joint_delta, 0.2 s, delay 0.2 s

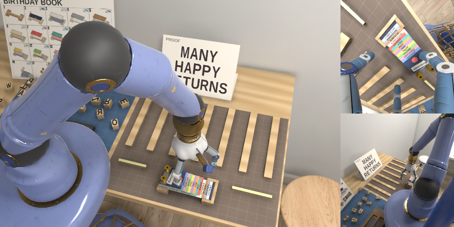R joints 70 37 34 128 -46 28 -124, 332 -227 64, 0 0 -100, -57 82 0, 110, tips 0 -63 147, 54 31 147, -54 32 147. Torso joints 579. Base. Camera -47 -514 896, 46 42 -78, 60 -80 -7

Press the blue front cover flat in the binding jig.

R486511485499486488513501t500500500i500500500m500500500
